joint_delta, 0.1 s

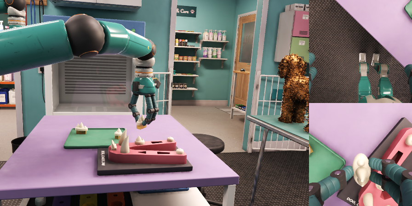R joints 125 69 -102 65 112 -83 108, 625 -354 108, 1 1 -100, 1 -100 -1, 20, tips 0 -18 145, 12 19 146, -12 20 146. L joints 144 69 -87 101 -58 98 -26, 455 154 268, 0 0 -100, 0 -100 0, 126, tips 0 75 145, 12 -74 147, -12 -74 147. Torso joints 389. Camera -52 -933 332, 77 61 -18, 62 -78 4

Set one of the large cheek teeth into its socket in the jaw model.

R495527471475511509646485t500512495i500490496m500489496 L499500500501500500500500
